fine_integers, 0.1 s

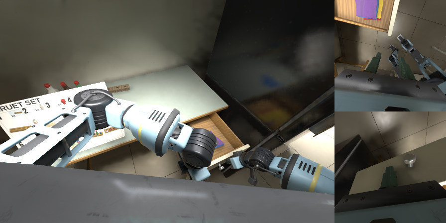R 380 -314 711, 24 20 -95, -36 93 10, 0. L 259 -61 913, -1 0 -100, -88 -47 1, 50. Base. Head 5 50. Camera 129 6 1406, 64 6 -77, 9 -100 0
37978,-31354,71053,-5011,28180,2230,0,25892,-6072,91323,26864,-16146,-148,4982,0,0,0,885,8719

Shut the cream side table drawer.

38908,-30782,71144,-4983,27962,2345,32,25992,-6063,91323,26858,-16144,-153,4982,-16,-8,-2,876,8716
